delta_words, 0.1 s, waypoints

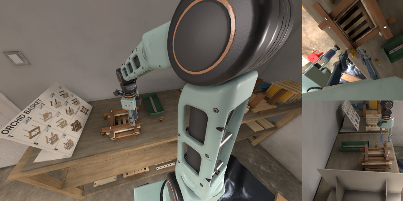R -101 465 386, 0 100 0, 13 0 99, 42. Base. Camera 630, 0 64 77, 100 0 0

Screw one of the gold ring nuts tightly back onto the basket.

R right 1 down 1 ccw 54 B500500500
